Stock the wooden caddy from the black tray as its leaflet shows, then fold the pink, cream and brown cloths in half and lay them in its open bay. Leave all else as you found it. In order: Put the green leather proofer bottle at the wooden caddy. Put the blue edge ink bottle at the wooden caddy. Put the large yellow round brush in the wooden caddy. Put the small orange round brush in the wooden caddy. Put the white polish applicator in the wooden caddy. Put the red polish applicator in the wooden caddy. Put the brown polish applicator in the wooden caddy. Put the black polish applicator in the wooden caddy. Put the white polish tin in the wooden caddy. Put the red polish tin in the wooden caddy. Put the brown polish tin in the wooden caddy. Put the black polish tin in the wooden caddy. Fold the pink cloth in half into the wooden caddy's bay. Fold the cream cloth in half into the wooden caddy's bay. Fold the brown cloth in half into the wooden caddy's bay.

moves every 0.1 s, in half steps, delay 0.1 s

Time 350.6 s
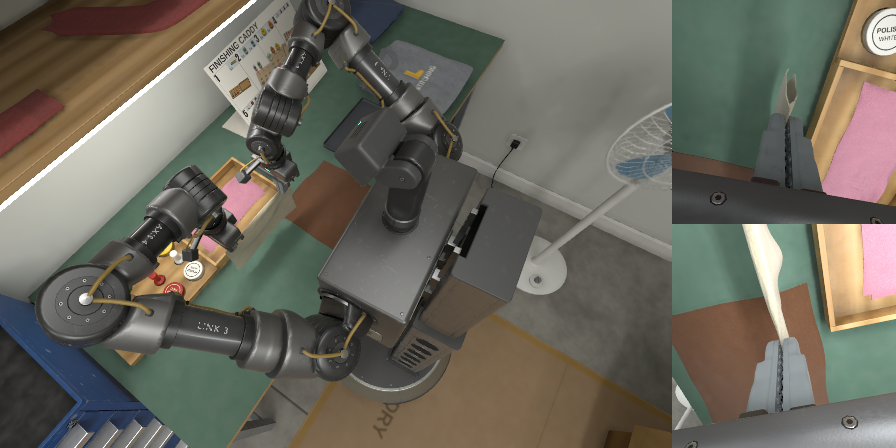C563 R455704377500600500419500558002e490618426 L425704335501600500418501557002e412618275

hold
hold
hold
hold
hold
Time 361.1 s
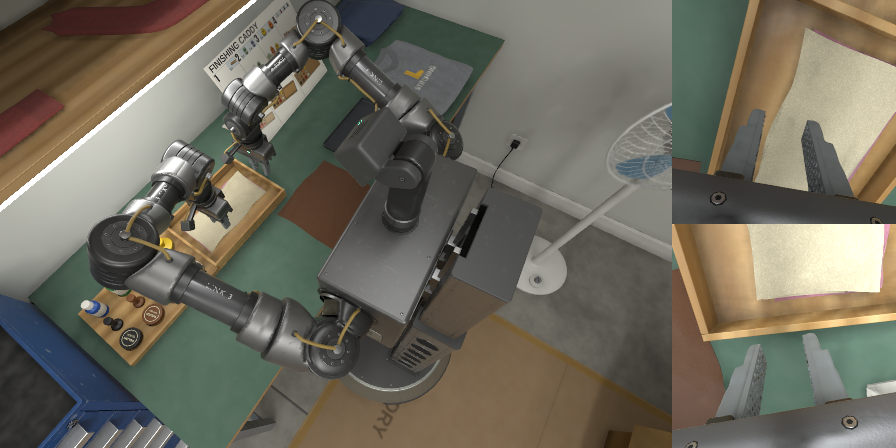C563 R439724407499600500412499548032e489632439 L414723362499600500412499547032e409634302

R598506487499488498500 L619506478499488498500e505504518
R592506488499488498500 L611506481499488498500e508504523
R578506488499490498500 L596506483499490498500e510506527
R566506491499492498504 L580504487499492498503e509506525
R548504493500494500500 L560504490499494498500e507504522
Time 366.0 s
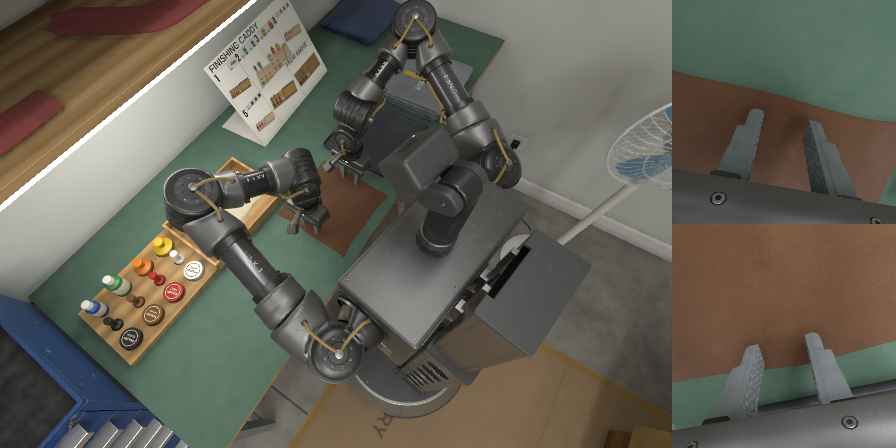C563 R502739407500600500419500558036e545642446 L472739365500600500419500558035e431644335

R501518499 L501518499
hold
hold
hold
hold
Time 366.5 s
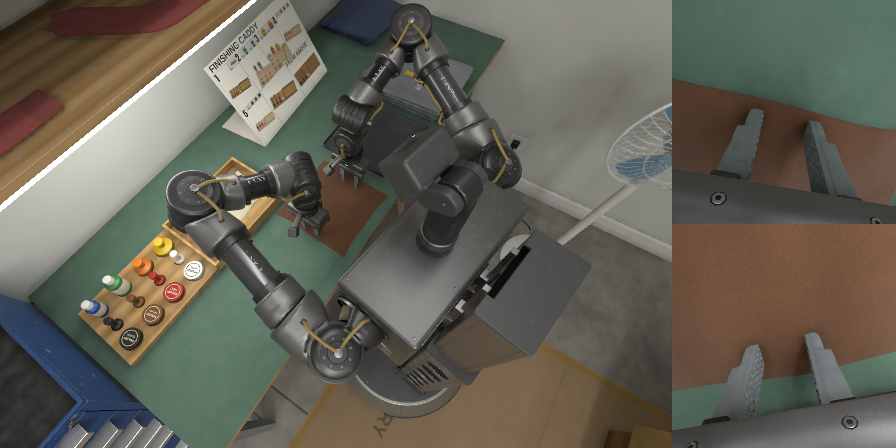C563 R501741406500600500419500558036e544644446 L472741365500600500419500558035e430646335

L501502501
hold
hold
R504502504
hold
hold
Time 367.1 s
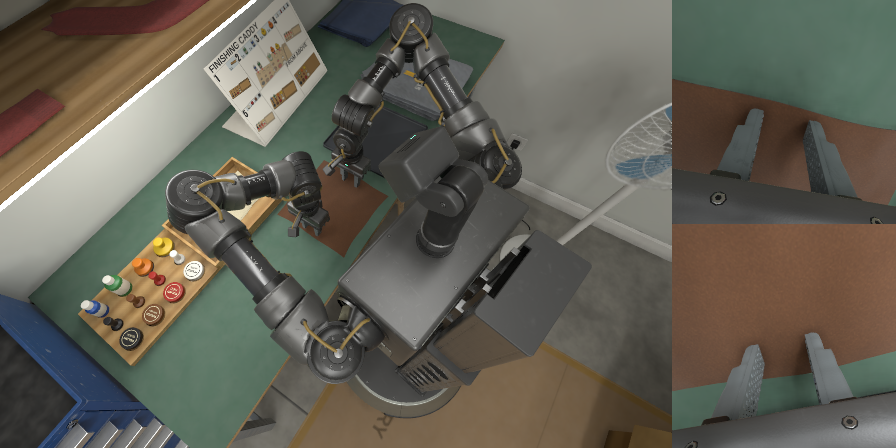C563 R501741407500600500418500558036e544644446 L471741365500600500419500558035e430646335

R504504501
hold
R504502501
R504504501 L504502501
R507508501 L509506503
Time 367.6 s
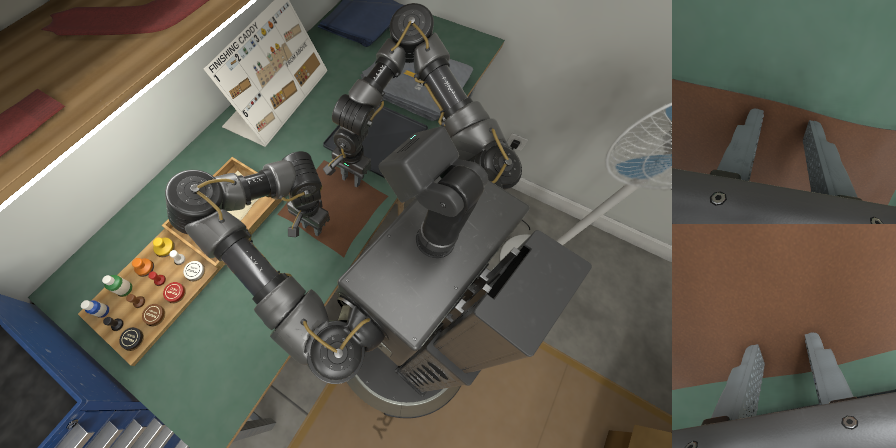C563 R502741407500600500418500558036e544644447 L471741365500600500419500558035e430646335

R510512501 L510508504
R509510503 L509508503
R506508503 L504506501
R504510501 L504508501
R506508503
L504506501
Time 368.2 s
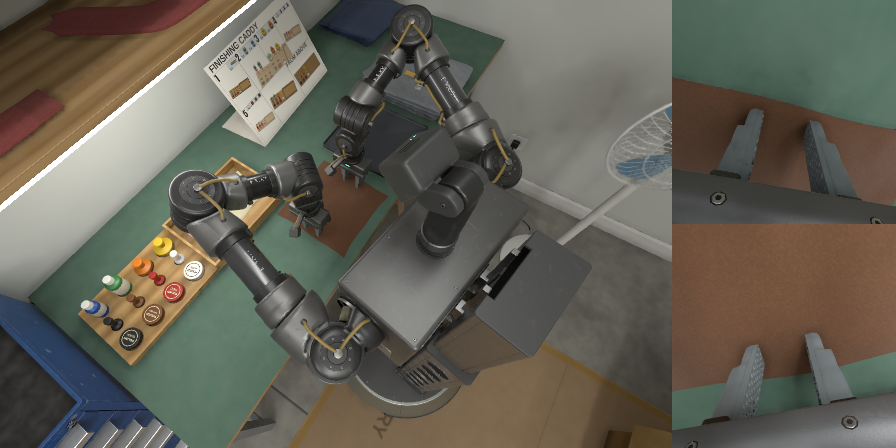C563 R502742407500600500418500558036e544645447 L472742365500600500419500558035e431647336

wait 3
R506506503 L504504501
R506506503500500500494 L504504501499500499495
hold
R506508503 L504506501
hold
R503508503500500500496 L506506500501500499495
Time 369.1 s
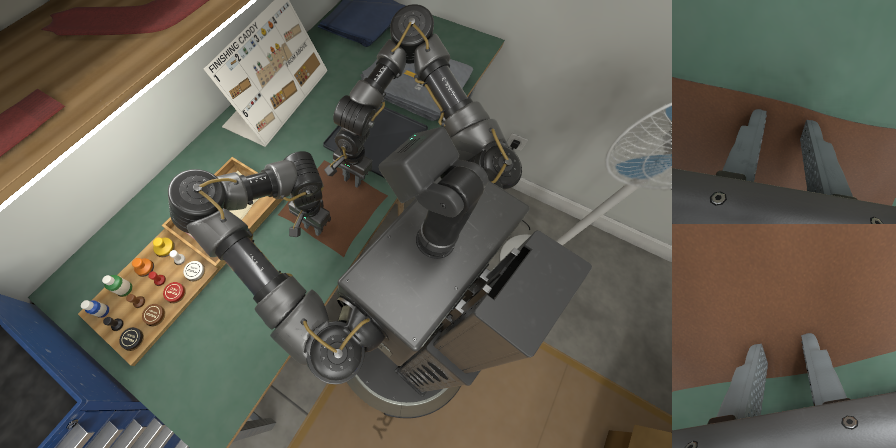C563 R503742407500600500418500558031e545645447 L472742365500600500419500558031e431647336

R503506503
hold
R503508503 L504506501
R503508503500500500495 L504506501499500499496
hold
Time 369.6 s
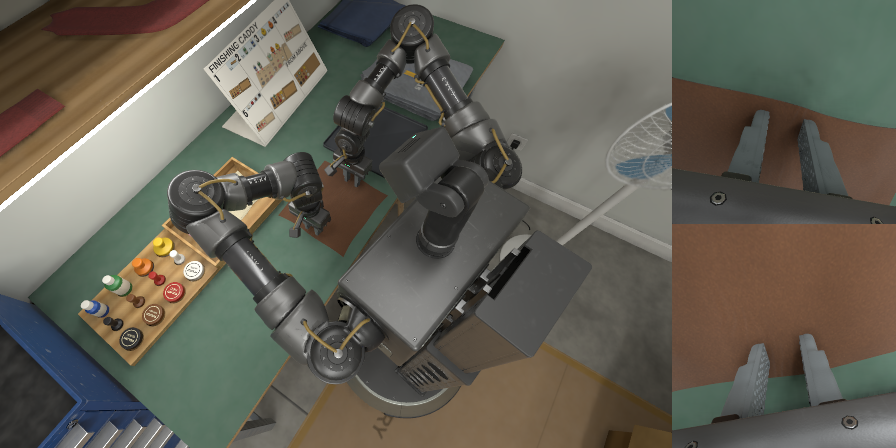C563 R503742407500600500418500558023e545645447 L472742365500600501419500558023e431647336

hold
R503506503
R503506503500500500494 L504506501500500500494
R503508503
hold
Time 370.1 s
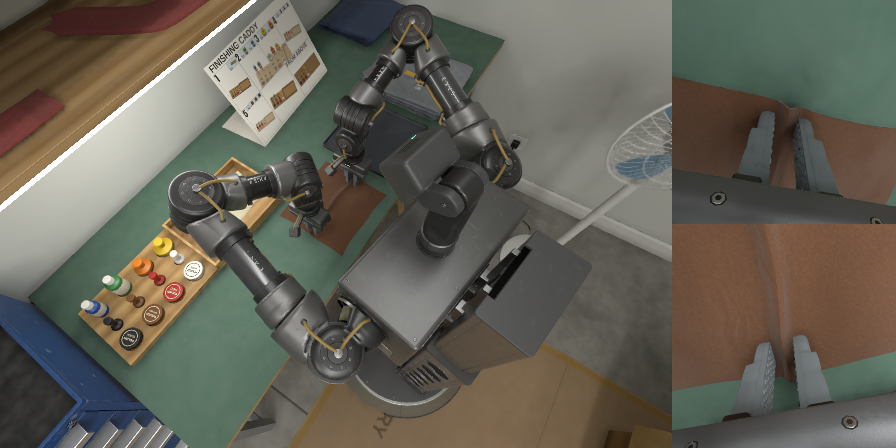C563 R503742407500600500418500558017e545645447 L472742365500600501419500558017e431647336

hold
R503506503500500500496 L503506500499500499496
hold
R503508503
hold
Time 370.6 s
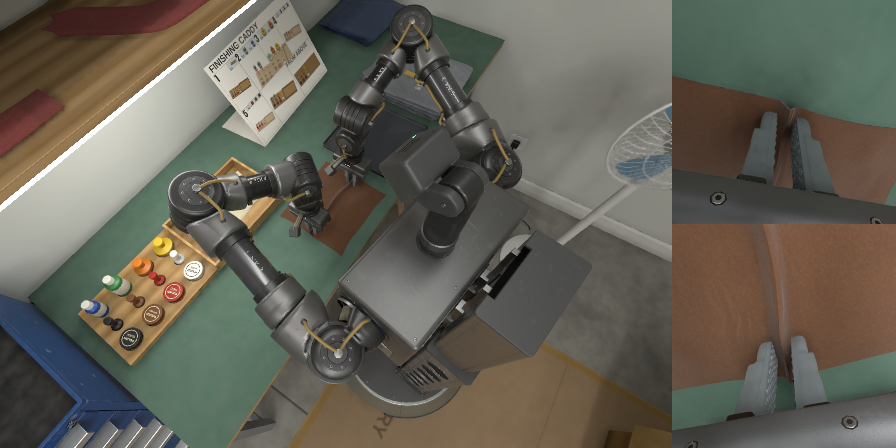C563 R502742407500600500418500558014e544645447 L472742365501600500419500558014e430647336

R503508503500500500493 L503506500500500500493
R503508503500500500493 L503506500500500500493
R504506501500500500495 L503506500499500501495
hold
R504508501
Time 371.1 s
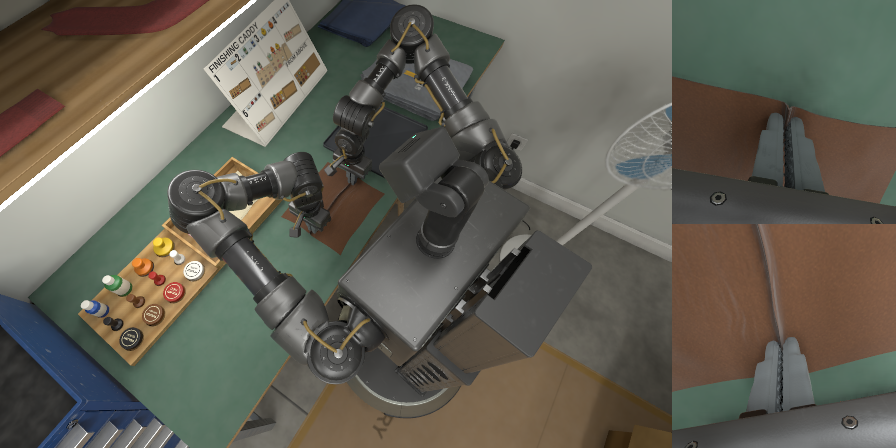C563 R502742407500600500418500558002e544645447 L472742365500600500419500558002e431647336

hold
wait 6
R504500501497502500500 L503498500
R504490501497504500500 L504490498499502499500
R503478503 L504476501
R503466500 L503464500
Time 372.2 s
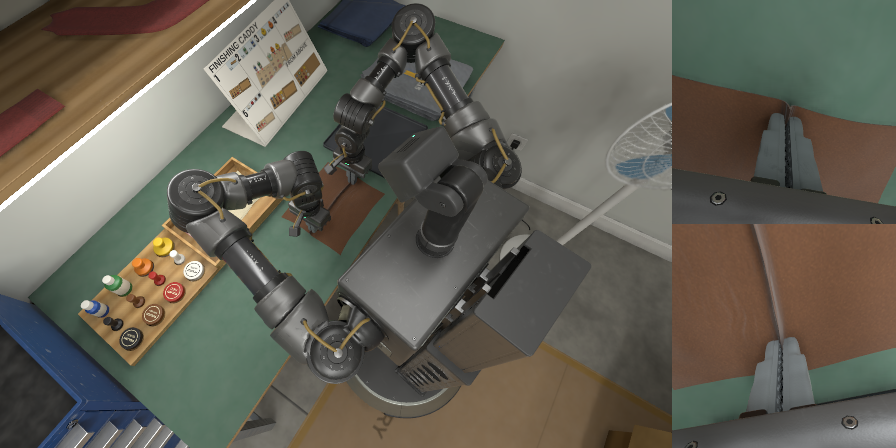C563 R503740407500600499419501559002e546644447 L472740365501600500419501559002e431645335

R503454500 L503454500
R504446501 L503446500
R504440501 L504440501
R504436501 L503434500
R503432500e492444468 L503432500
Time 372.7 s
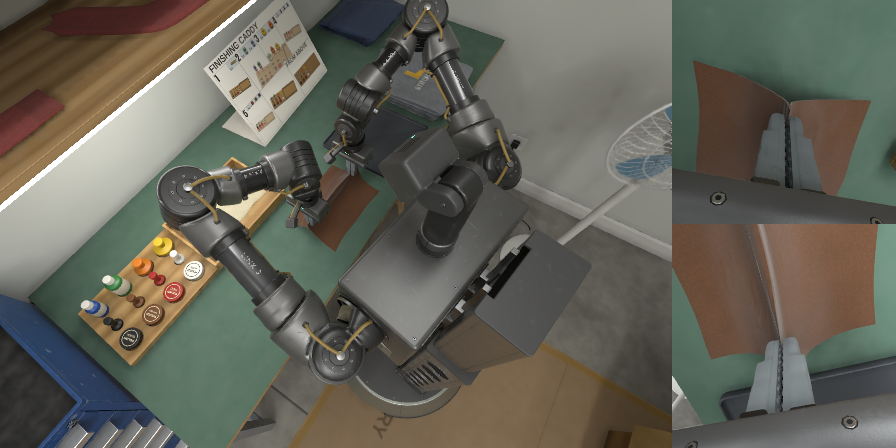C563 R503724407500600499419501559002e551634445 L472724365501600500419501559002e432635331

R501434499 L500434497e489442445
R494436492 L493436493e490434435
R488442483500502500500 L484440485500504500500e481446427
R482450469500510500500 L470450477500510500500
R476462455500516500500 L455462471500514500500
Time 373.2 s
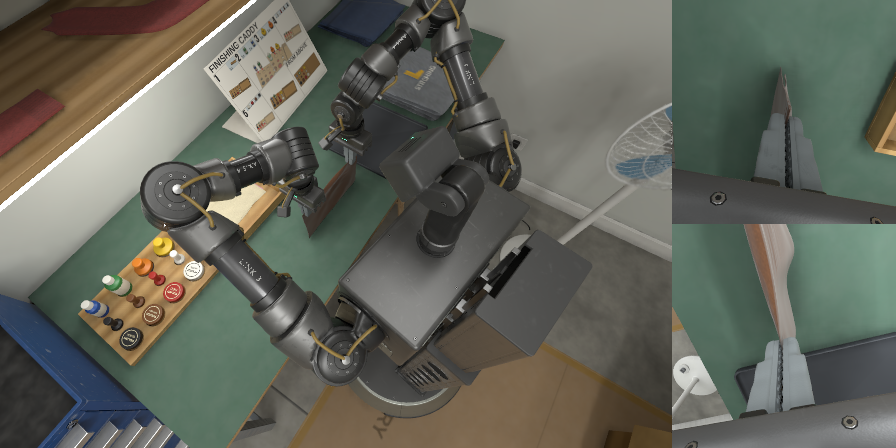C563 R500710404500600499421500561002e554623440 L469710363501600500421500561002e433620320

R472476445500516500500 L447476466500516500500
R468486444500516500500 L445484465499516501500
R469490446500516500500 L448490464499516501500
R472492448500514500500 L453490466499514501500
R476492455500512500500 L461492471500512500500
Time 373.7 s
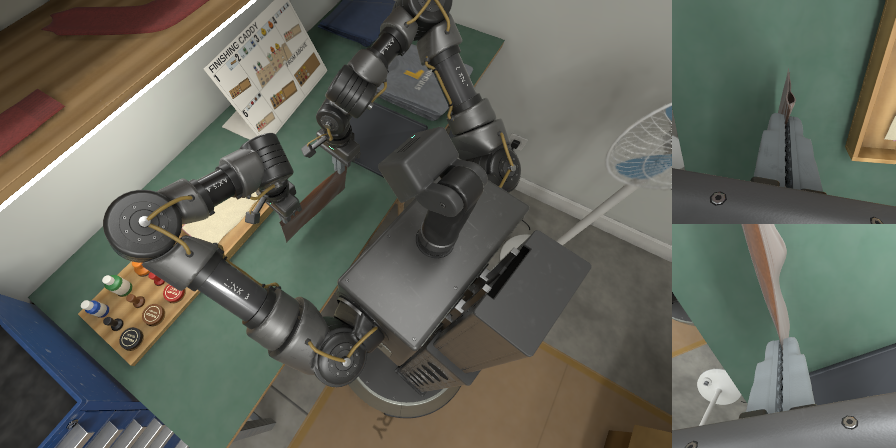C563 R491705389500600500431500572002e543619431 L454705353501600500430501572002e425619306

R482494464500510500500 L468494475500510500500
R487496473499508501500e451492456 L477496484499508501500
R491500480499506501500 L486498489499506501500
R498500490 L494498494
hold
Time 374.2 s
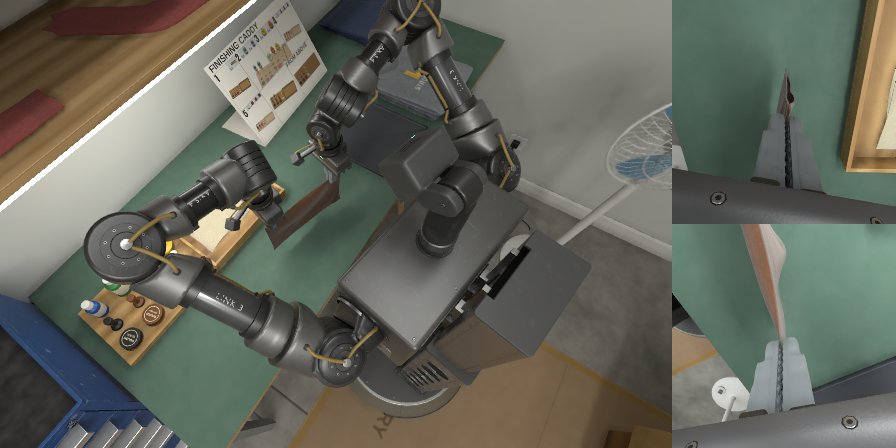C563 R488704384500600499435501576002e537618427 L449704350501600499434501575002e422619300

hold
R504502501
hold
hold
hold
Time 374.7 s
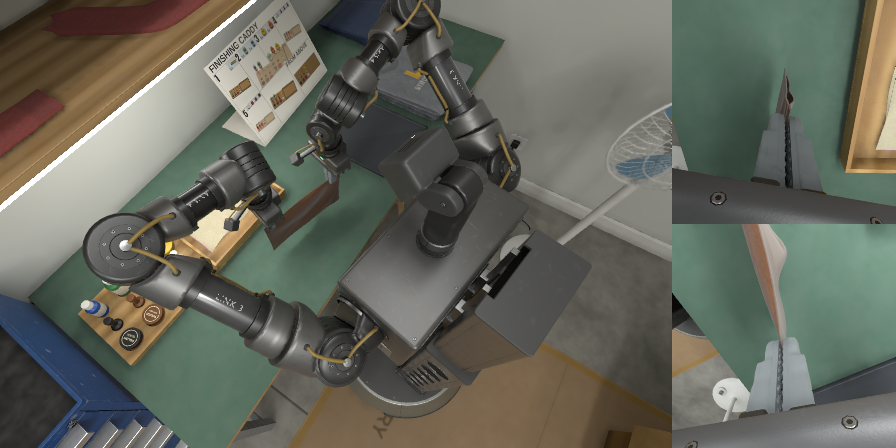C563 R487704384500600499434501576002e538618427 L449704349501600499434501575002e422619300

L506502503
L507500504
hold
hold
hold
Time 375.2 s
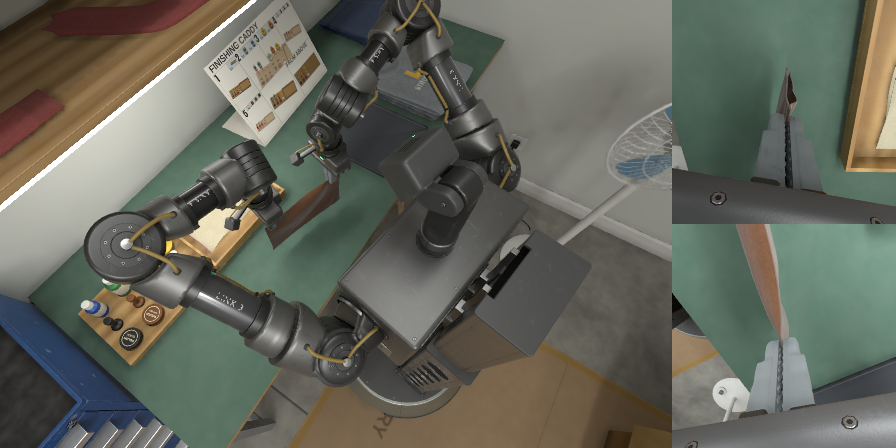C563 R487704384500600499434501576002e538618427 L449704350501600499434501575002e423619300

hold
hold
L504502501
B506500510
B516500528
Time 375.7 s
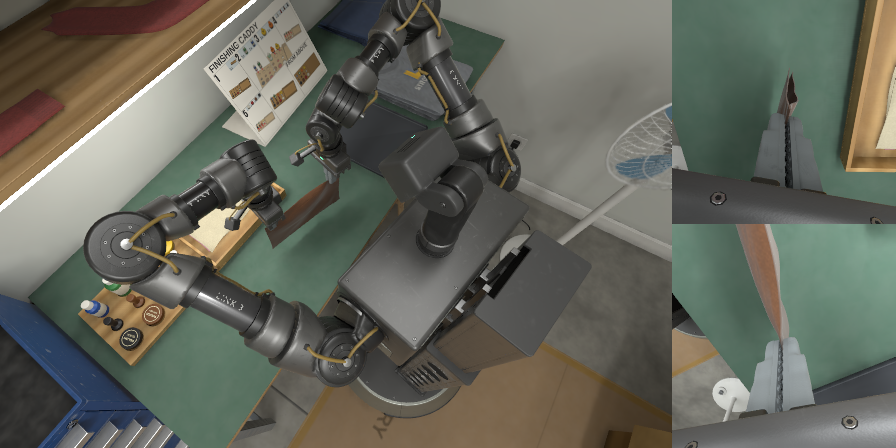C563 R487704384500600499434500575002e536618427 L449704350500600499434501575002e422619300

L499502501 B525501547
B530502559
R485498484 B533502562
B530502557
L497502482 B523502545
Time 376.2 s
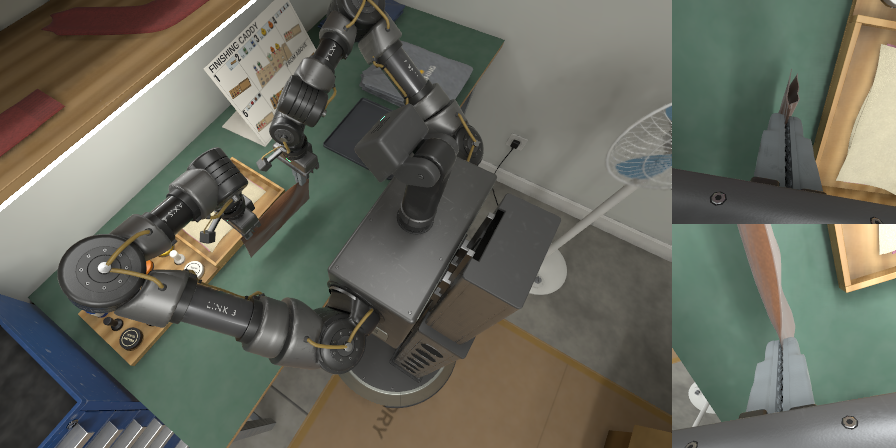C563 R460704379501600499421501561002e498617427 L428704338501600500421501561002e412620280

L511498502 B512501524
R518500512
R515500509 L514496510e501500513
Le501500509
L497504495502500499500
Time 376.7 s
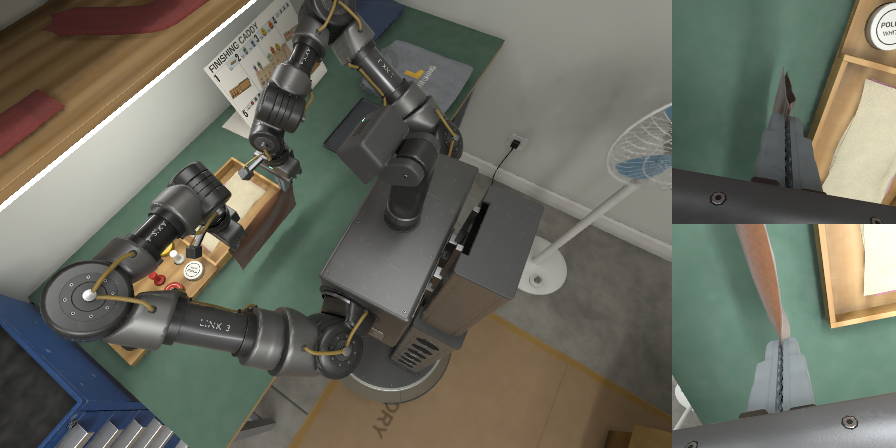C563 R456704378500600499418500558002e491617428 L427704336500600499418501558002e412619277

hold
hold
hold
hold
hold
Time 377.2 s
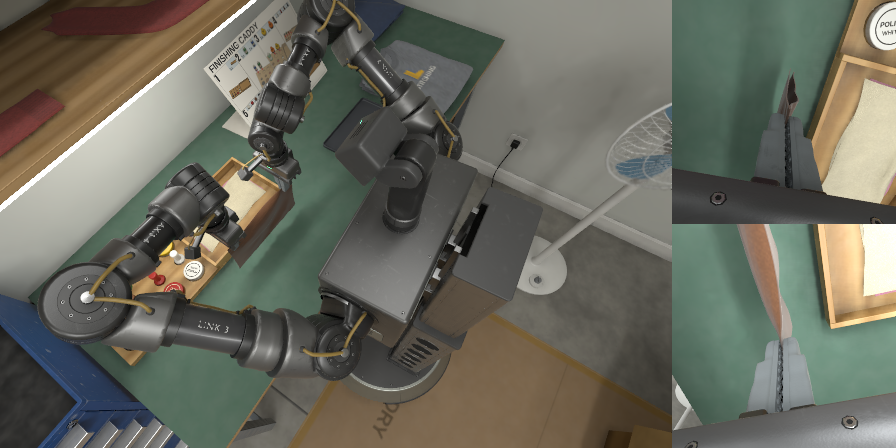C563 R456704378500600499418501558002e492617428 L426704336501600500418501558002e412619276

hold
B500500500
hold
hold
hold
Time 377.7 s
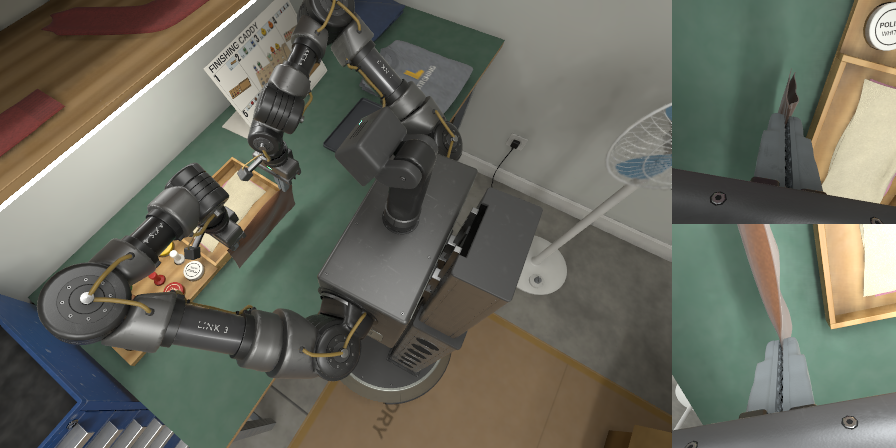C563 R456704378500600499418501558002e492617428 L426704336501600500418501558002e412619276

hold
hold
hold
hold
hold
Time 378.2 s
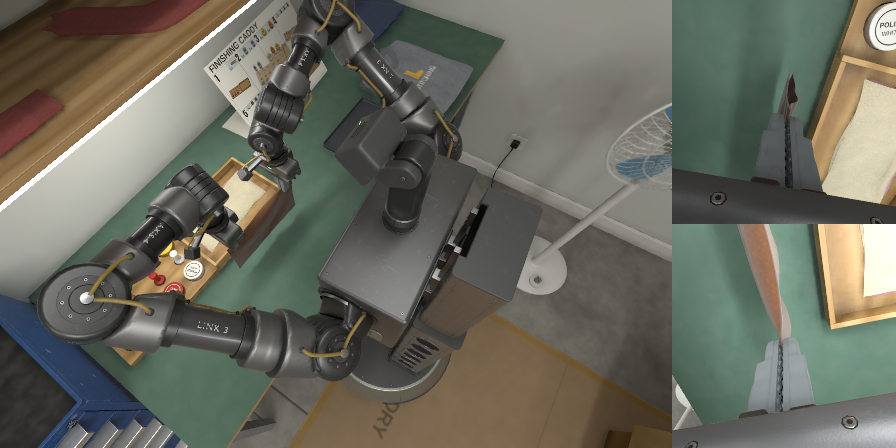C563 R456704378500600499418501558002e492617428 L426704336501600500418501558002e412619276

R498504501 L498504501
R495508503503500501500 L495506503501500502500e503498512
R490512506 L490510506e504496514
R485514507 L485512510e504498517
R480516510 L481516512
